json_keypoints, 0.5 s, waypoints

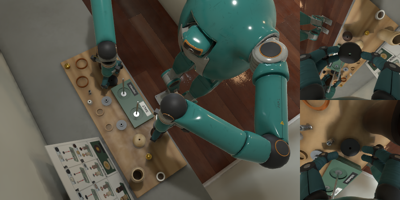R 479 -103 45, 0 0 -100, -82 -57 0, 52, tips 0 -35 132, 12 33 133, -12 34 133. L 447 222 199, 0 -1 -100, 89 45 0, 48, tips 0 33 131, 12 -31 132, -12 -33 132. Base. Camera 647 326 1010, -25 -24 -94, -84 54 9
{"right": {"points": [478.8, -103.3, 165.3, 508.7, -82.6, 45.4, 449.8, -123.8, 45.1], "thumb": [0.0, -35.3, 132.2], "index": [11.5, 33.5, 132.9], "middle": [-11.5, 33.9, 133.3]}, "left": {"points": [446.3, 222.9, 319.0, 477.4, 237.0, 199.0, 416.5, 206.3, 199.0], "thumb": [0.0, 33.3, 131.3], "index": [11.5, -31.4, 131.9], "middle": [-11.5, -32.6, 132.4]}, "base": [0.0, 0.0, 0.000]}

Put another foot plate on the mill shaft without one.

{"right": {"points": [478.9, -103.6, 165.3, 508.8, -82.7, 45.4, 449.8, -124.0, 45.1], "thumb": [0.0, -35.0, 131.5], "index": [11.5, 33.8, 133.0], "middle": [-11.5, 33.6, 132.8]}, "left": {"points": [463.2, 115.9, 339.0, 487.2, 128.1, 219.0, 441.0, 101.6, 218.9], "thumb": [0.0, 28.5, 130.1], "index": [11.5, -27.8, 131.0], "middle": [-11.5, -28.0, 131.4]}}
